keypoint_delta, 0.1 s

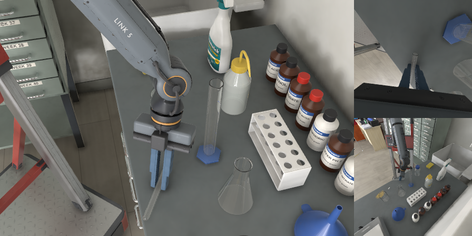R -41 756 471, -10 95 -30, 95 0 -31, 14. Camera 773, 0 75 67, 100 0 0

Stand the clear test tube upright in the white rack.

R501491498514500498486500506
